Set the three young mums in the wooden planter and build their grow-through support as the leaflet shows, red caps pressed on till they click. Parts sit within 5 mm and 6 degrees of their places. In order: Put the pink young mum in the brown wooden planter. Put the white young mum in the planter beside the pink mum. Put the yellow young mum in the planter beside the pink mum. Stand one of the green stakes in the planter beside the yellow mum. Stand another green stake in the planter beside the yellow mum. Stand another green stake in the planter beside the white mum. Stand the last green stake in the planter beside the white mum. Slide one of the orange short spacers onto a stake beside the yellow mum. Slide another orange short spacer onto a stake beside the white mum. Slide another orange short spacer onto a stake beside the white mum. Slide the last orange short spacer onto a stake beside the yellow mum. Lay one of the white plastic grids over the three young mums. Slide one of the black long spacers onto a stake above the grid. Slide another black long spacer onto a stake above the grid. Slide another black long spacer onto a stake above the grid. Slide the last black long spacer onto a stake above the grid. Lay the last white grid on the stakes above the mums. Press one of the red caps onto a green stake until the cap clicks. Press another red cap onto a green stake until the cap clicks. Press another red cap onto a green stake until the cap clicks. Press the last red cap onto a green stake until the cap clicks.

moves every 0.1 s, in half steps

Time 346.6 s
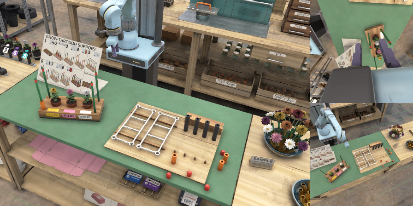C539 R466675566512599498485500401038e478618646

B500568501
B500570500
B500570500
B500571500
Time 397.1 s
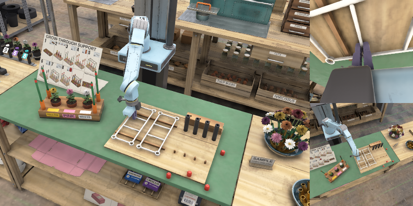C539 R487761541515599493460499408005e490660608

R500474500
R500468500
R500472498
R500482498
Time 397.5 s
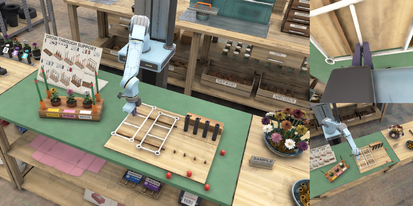C539 R487756541515599492460499408005e490656609

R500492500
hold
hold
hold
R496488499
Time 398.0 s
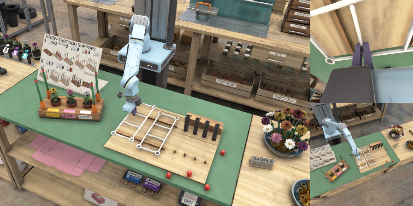C539 R487755541515599493460499408005e490656610

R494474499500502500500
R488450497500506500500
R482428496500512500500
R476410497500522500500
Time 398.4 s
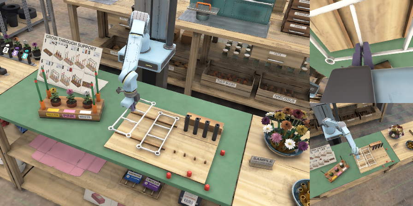C539 R485745540514599492455499410005e489650612

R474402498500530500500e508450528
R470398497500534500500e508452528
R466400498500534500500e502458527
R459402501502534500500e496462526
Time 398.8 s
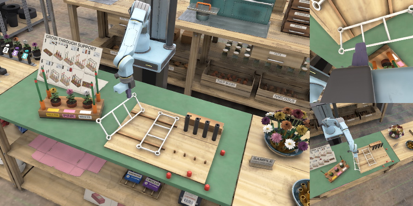C539 R478723540512599488435499424000e490639619

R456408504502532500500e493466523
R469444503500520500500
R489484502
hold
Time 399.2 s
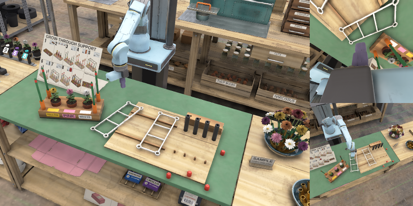C539 R472710541510599487424499435000e489635622

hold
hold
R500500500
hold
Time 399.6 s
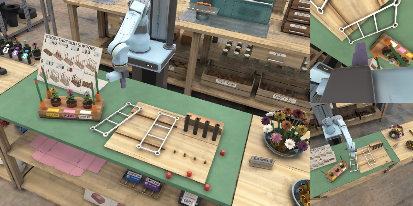C539 R472710541510599487424499435000e489635622

R502502500500500500520
R509510498
R522520495498498500500
R539534490497490497500
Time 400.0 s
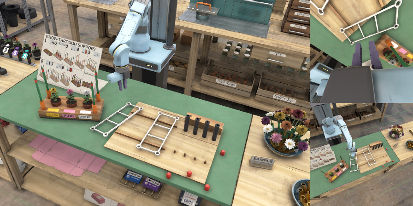C539 R474712540510599486425499434020e490635621

R554548490495482495500
R565560486495478493500
R573566484494476492500
R576568482494474492500
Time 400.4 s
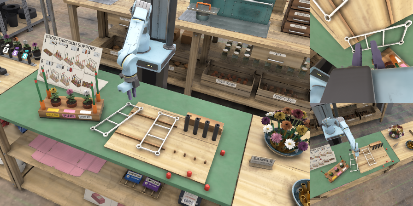C539 R488725537517597485436499423020e492641618

R577568487494474490500
R577568485494474490500
R573566486494474490500
R569560487496476491500e516552477
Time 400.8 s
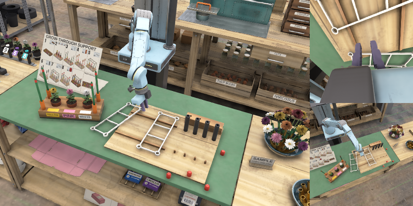C539 R504740534527595485452500412020e494651612

R558552489497482493500
R543536491497490495500
R524522495498496498500
R509510498
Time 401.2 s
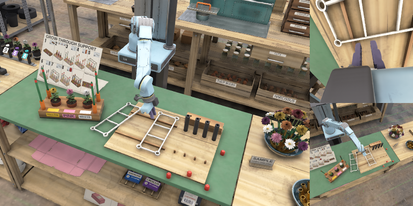C539 R514748532531594487461500408020e497659609

R504504499
hold
hold
hold
R505506495
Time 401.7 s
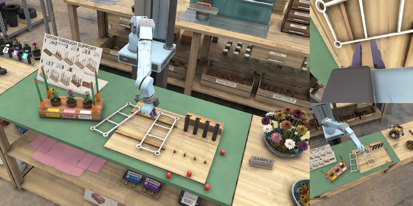C539 R514749532531594487461500408020e497659609

R510518492498500500500
R517534488
R520544484498502502500
R520548484
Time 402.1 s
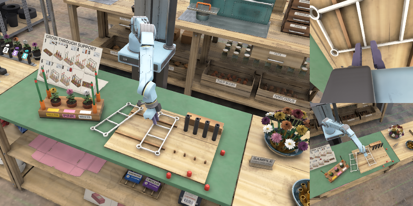C539 R518757529531594485460499408020e499666607

R515542489
R508530492
R503518495
R501508496
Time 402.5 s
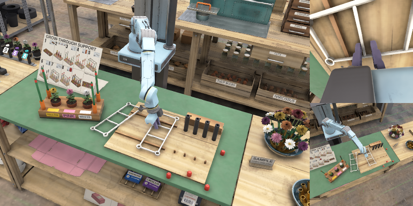C539 R520762527531594485460498408020e500673605

hold
hold
R500498500500500500480
hold
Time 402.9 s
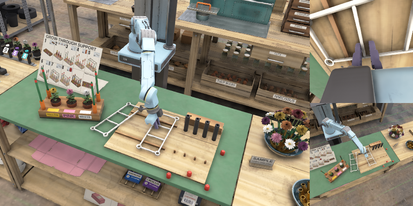C539 R520762527531594485460499408011e500673605

R500500500
hold
hold
hold
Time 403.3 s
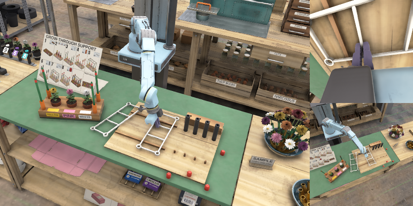C539 R520762527531594485460498408005e500673605

hold
R500494500
R500486500
R500474500
R500466500
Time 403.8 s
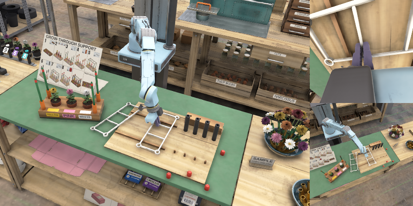C539 R520759527531594485460499408005e500671606

R500470498
R500482500
R500492500
hold
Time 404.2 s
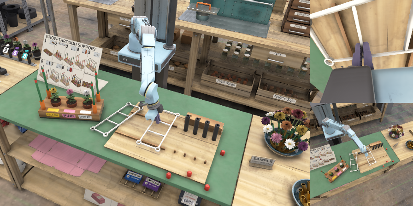C539 R520755527531594485460499408005e500668606

hold
hold
R492492500
R482480498
R466460498500504500500
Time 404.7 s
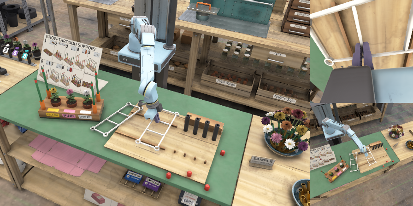C539 R518753527531594485460499408005e499667607

R451444497500510500500
R439430496500518500500
R429424496500524500500
R425424497500526500500e478450517
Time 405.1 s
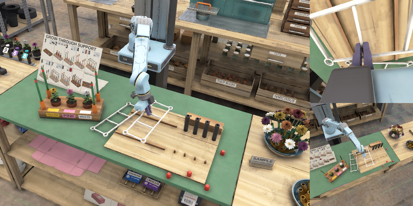C539 R505739526529594481449498414005e493656610

R422426499500526498500e479454520
R420428500500526500500
R417432504500528500500
R417436504500528500500
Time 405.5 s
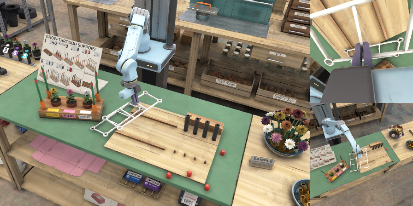C539 R488723526525594476432499426005e488646614

R413440505500526500500
R410442508500528500500
R408444510500528500500
R407448512500528500500
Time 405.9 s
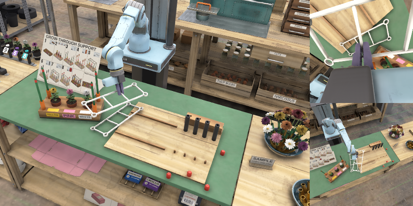C539 R468710528519594471418499442005e481640618

R407452514500528500500
R406452517500530500500
R403454521500530500500
R404460523500530500500e473488512
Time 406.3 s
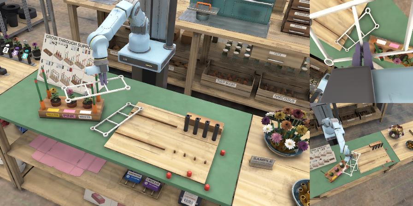C539 R447700532513594467408499462005e474636622

R403466529500532500500e475488511
R405470538500532500500
R405478548500532500500
R415494558500530500500
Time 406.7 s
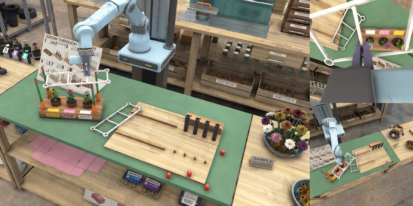C539 R427693540505594465401500485005e468632626

R425506569500528500500
R440518573502522500500
R453524569502516500500
R472520551
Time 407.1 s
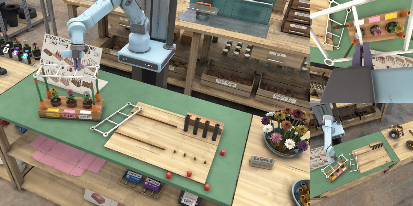C539 R413696555499594465400500502005e465626632

R484514535500502500500
R494506517
hold
R500500500
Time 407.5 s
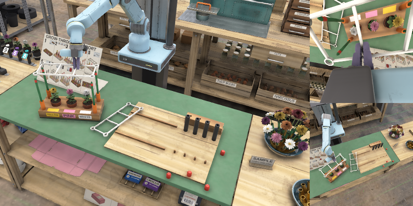C539 R411698560499594465400500503005e464624635

hold
hold
R496510499500500502500
R492520498e501512488
R492530498502500502500
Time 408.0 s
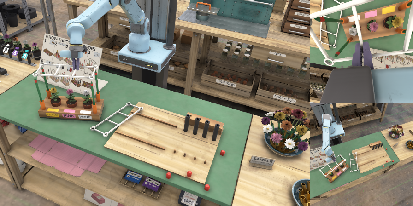C539 R410700560498594465400499503005e464625634

R494532499
R498532500
R500532500
R502538500
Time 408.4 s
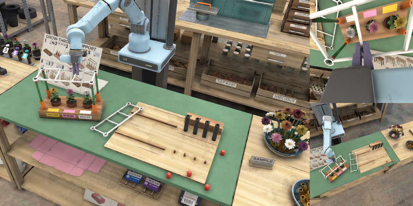C539 R409708560497594466400498503005e463628631

R504544501
R502550500
R504556501500502500500
R502560500
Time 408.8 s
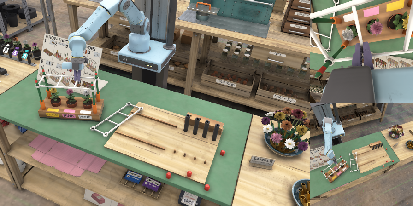C539 R410719560497594466400498504005e461631629

R502562500
R500566500
R500566500
R500558500
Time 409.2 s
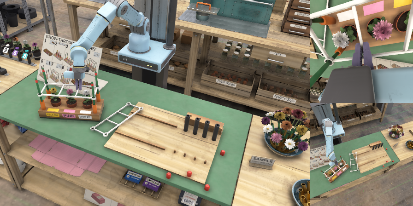C539 R410733560497594466400498504005e458637625

R500550500e491526484
R500536500
R500522500500500500510
R500508502500500500506
